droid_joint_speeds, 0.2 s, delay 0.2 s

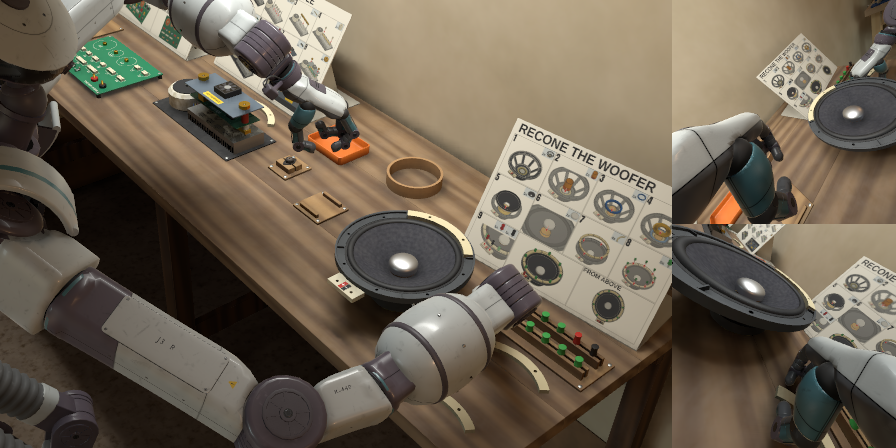R joints 87 40 -55 71 89 -67 -44, 867 -245 0, -1 0 -100, 46 89 0, 16, tips 24 33 134, 26 84 135, 9 54 92. L joints 132 56 -101 124 63 -70 67, 679 162 208, 0 0 -100, -99 12 0, 15, tips 24 -33 133, 26 -84 135, 8 -54 93. Torso joints 425. Base. Camera 215 -1285 1172, 26 75 -60, 95 -30 3

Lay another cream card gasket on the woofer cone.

[0.00, 0.00, 0.00, 0.00, 0.00, 0.00, 0.00, 0.93, 0.000, 0.000, 0.000, 0.000, -0.014, 0.000, 0.000, 0.000, 0.000, 0.00, 0.00, 0.00, 0.00, 0.00, 0.00, 0.00, 0.87, 0.000, 0.000, 0.000, 0.000, 0.000, 0.000, 0.000, 0.000, 0.000, 0.000, 0.000, 0.000, 0.00]
